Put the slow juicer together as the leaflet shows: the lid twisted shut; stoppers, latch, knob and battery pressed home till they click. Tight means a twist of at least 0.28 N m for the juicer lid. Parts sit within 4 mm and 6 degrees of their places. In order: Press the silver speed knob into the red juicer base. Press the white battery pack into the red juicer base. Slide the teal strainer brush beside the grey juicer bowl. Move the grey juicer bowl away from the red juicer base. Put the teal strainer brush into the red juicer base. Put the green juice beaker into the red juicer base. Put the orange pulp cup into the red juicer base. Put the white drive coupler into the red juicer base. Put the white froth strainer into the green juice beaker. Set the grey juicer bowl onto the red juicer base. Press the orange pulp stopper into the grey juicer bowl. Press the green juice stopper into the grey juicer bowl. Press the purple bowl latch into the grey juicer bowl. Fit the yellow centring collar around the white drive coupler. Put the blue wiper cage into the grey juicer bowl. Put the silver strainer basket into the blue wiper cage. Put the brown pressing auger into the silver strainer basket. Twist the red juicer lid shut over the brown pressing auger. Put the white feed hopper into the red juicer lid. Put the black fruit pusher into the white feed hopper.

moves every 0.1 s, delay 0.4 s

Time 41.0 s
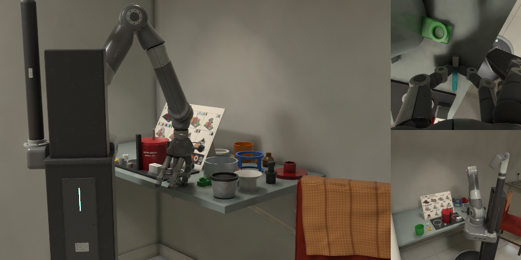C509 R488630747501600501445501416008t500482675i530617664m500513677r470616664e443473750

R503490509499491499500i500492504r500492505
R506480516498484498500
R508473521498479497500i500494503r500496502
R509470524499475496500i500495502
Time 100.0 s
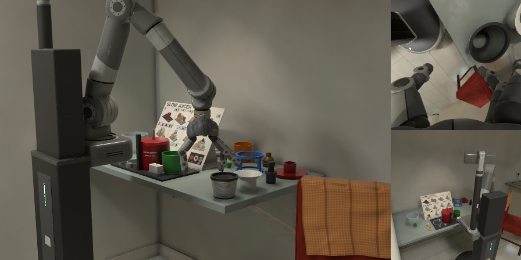C509 R509604693501600500599499512107t500434676i530624657m500564678r470622659e440464709

B506500498
B520500500
B532500501
B536500501
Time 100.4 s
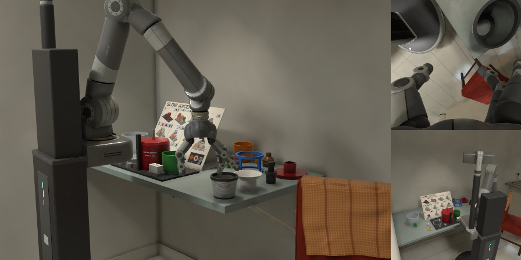C509 R507604685501600499600499505107t500434676i530624657m500564678r470622659e440464706

B528500501
R499499499 B513500500
hold
hold
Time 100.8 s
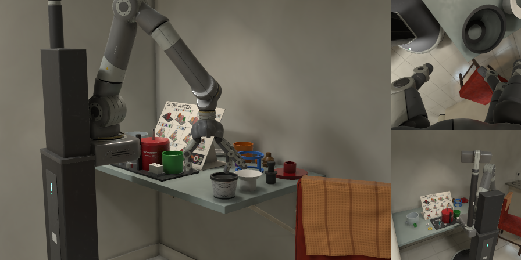C509 R515604691501600499600499505107t500434676i530624657m500564678r470622659e446464710

hold
hold
hold
hold
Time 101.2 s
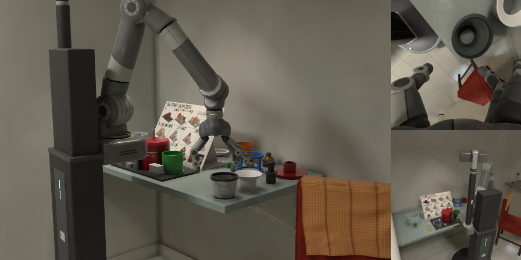C509 R519604694501600499600499505107t500434676i530624657m500564678r470622659e453464715

hold
R506500511500496500500
R512500523500491500500
R518500534500486500500
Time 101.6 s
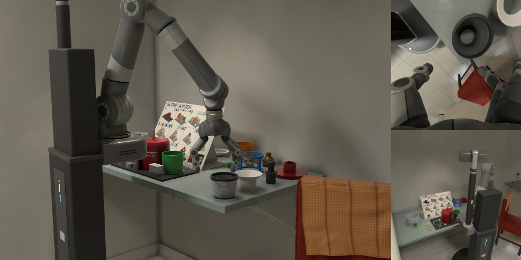C509 R520604694501600499600499505107t500434676i530624657m500564678r470622659e452464715

R522500542500483500500
R524500546500482500500
R526500547500482500500
R526500548500481500500
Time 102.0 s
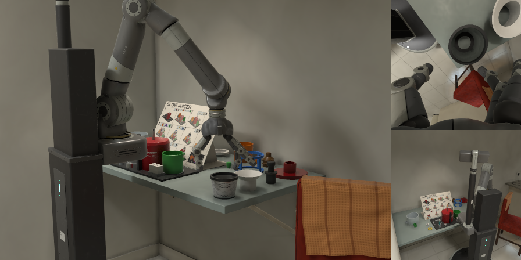C509 R523604700501600499599499514107t500434676i530624657m500564678r470622659e454464715

R525500547501481500500
R525500547501482500500
R525500547500482500500
R525500547500481499500
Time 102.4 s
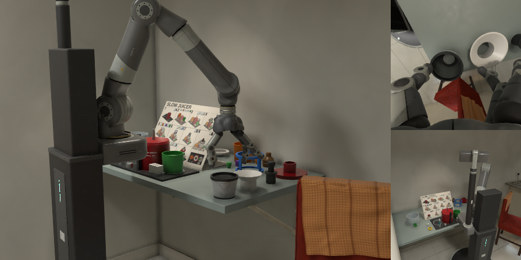C509 R534604721501600499591499541107t500434676i530624657m500564678r470622659e460466718

R525499547501481499500
R524499547501481500500e524514507
R523500548500480500500e525516508
R520500549500479499500
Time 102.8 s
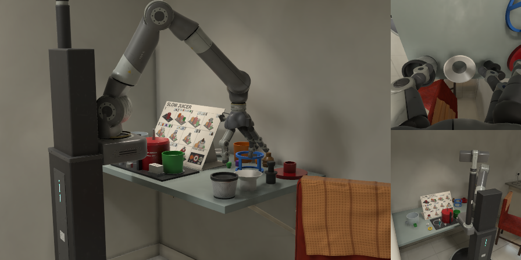C509 R545604742501600499576500565107t500434676i530624657m500564678r470622659e470470722

R517500551501478499500
R515500551501477500500
R513500551500477500500
R509500553500476499500
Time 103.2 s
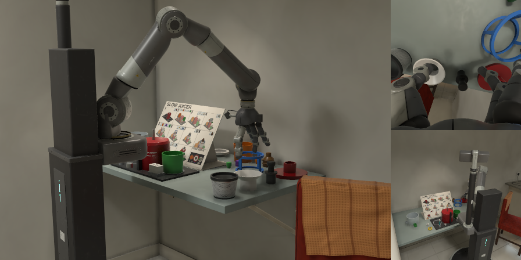C509 R555604764500600500552500585107t500434676i530624657m500564678r470622659e481477726

R506500553500475499500
R504500553501474500500
R502500553501473500500
R498500553500473499500
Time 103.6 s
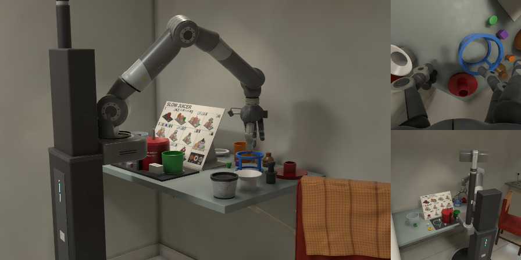C509 R561603787500600500519500598107t500434676i530624657m500564678r470622659e490485734

R496500553500473499500
R495500553500472500500
R494500553500472500500
R493500552501473499500
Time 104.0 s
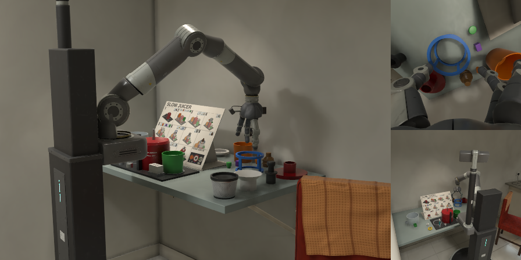C509 R562603810500600500478500597107t500434676i530624657m500564678r470622659e497493745

R494499548501475499500
R496499537500480500500
R497501526500486500500
R498500513501493499500
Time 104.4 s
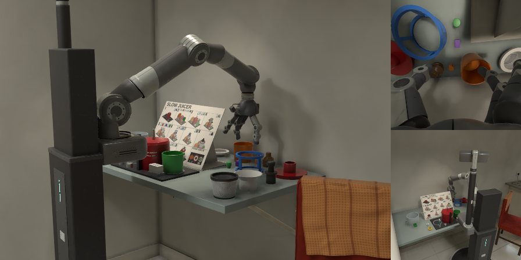C509 R559603834499600500439500579107t500434676i530624657m500564678r470622659e500503759

R500499504
hold
hold
R500510499
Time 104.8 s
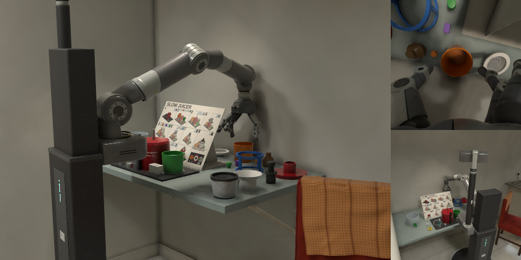C509 R557604849500600500420500560107t500434676i530624657m500564678r470622659e500512771

R499520499500500501500
R500524499
R500521500e507511500
R500516500
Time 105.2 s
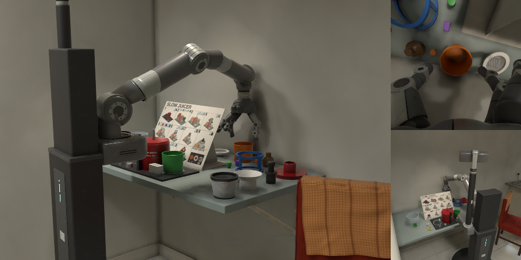C509 R557604849500600500420500559107t500434676i530624657m500564678r470622659e500512771

R500512500
R500506500
hold
hold
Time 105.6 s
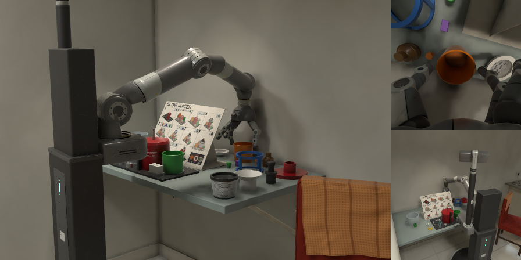C509 R557613849499600500420499559107t500434676i530624657m500564678r470622659e502516771

Rt500504500m500496500r500502498
Rt500512500m500488500
Rm500488500
Rt500509500m500489500r500503497
Rt500501500m500495500
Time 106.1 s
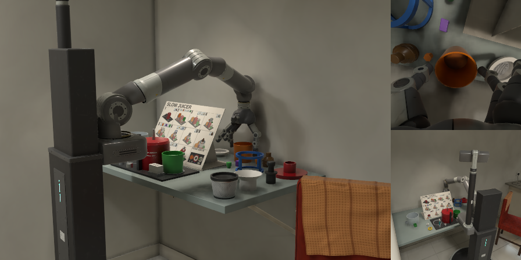C509 R557616849499600500420499559107t500434676i530624657m500564678r470622659e503517771

Rt500495500i500499501r500503497
Rt500499500i500495505m500492500r500501499
Rt500504500i500493506m500488499r500496503
Ri500493506m500491499r500493505
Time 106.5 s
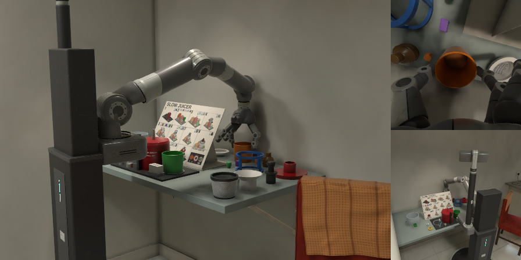C509 R557616849499600500420499559088t500443676i530624657m500554678r470621660e503517771

Rt500511500i500492506m500488499r500493505
Ri500492506r500496503
Ri500492506
Rt500509500i500492505m500487499r500501499
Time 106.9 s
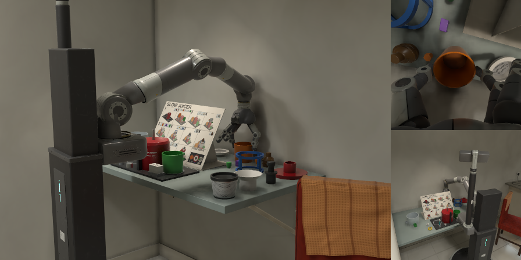C509 R557616849499600500420499559087t500440676i530621660m500550678r470618663e503517771

R500498500i500492505
R499488498
R498475496500501499500i500494503
R497462495
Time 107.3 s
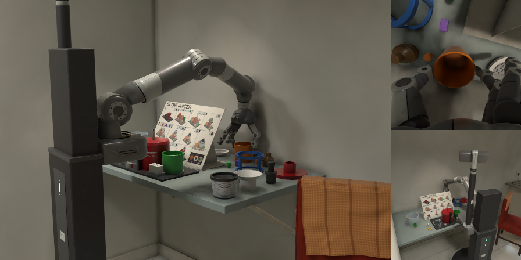C509 R557616849499600500420499559086t500441676i530612668m500550678r470608670e503517771

R497455494i500496502r500504497
R496452493500501500500i500496502
R496452493
R495452493500501500500
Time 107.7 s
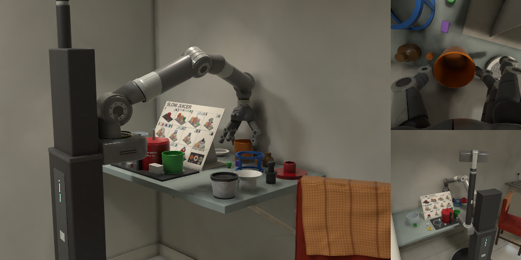C509 R556610848500600500420500560086t500441676i530603673m500550678r470604673e502514770

R495452493499502499500i500497501
R494452492499502499500
R493452492500502500500e489484493
R492453491500503500500e489484492
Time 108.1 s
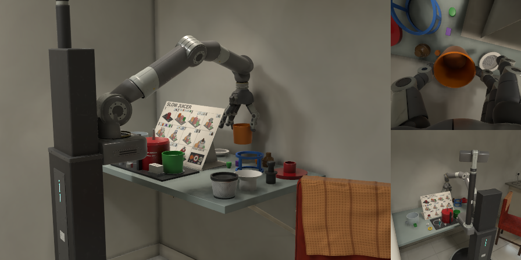C509 R555590845501600501421500561086t500441676i530598675m500550678r470602674e497503766

R490454489499504500500
R484456489499505500500
R478460488499506500500
R470469485499507501500
